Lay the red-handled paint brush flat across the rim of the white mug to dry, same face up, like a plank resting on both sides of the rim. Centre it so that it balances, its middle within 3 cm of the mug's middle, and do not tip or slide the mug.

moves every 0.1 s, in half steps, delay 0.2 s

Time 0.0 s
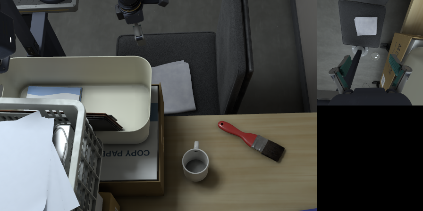C565 R465815460508600501515500401096e419702488

hold
R502500499
R506502499502502499500
R516502499504506495500
R527504498505508492500
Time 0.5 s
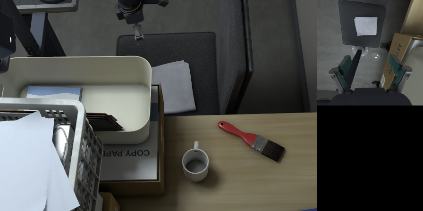C565 R465815460508600501515500401096e419702488

R536506494505510490500e522510494
R546508491506514487500e529512494
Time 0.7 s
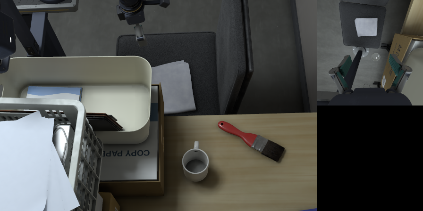C565 R467815460510599502513501401096e420703487

R557508486507518484500e532516492
R565510479507520481500e538518489
